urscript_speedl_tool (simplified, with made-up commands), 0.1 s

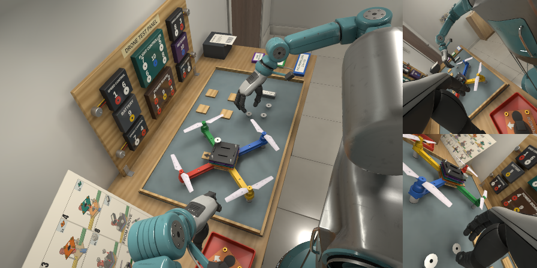R 99 713 743, 0 100 0, -93 0 -36, 33, tips 15 23 124, 24 70 126, 7 70 126. L -55 595 238, 0 100 0, -40 0 -92, 96, tips 15 12 123, 21 -104 125, 4 -106 125. Base. Camera 778, -8 75 66, 99 11 0

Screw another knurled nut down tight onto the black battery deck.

right: speedl(in_tool([-0.001, 0.003, 0.016, 0.00, 0.00, 0.00]), a=5)
right: rq_move(168)
right: set_thumb([0.000, 0.000, 0.000])
right: set_index([0.000, 0.000, 0.000])
right: set_middle([0.000, 0.000, 0.000])
left: speedl(in_tool([0.000, 0.000, 0.000, 0.00, 0.00, 0.00]), a=5)
left: rq_move(0)
left: set_thumb([0.000, 0.000, 0.000])
left: set_index([0.000, 0.000, 0.000])
left: set_middle([0.000, 0.000, 0.000])
set_base([0.000, 0.000, 0.00])
